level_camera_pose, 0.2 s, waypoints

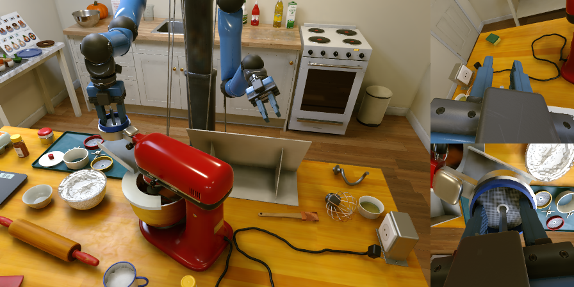R -308 493 777, 0 100 0, -100 0 -5, 48. L 176 476 788, 20 34 -92, -84 54 2, 27. Base. Camera 837, 0 60 80, 100 -1 0
R423623444500600500400500495048 L544619447520534408416554502027 B500500500

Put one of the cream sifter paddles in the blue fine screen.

R423623444500600500400500495030
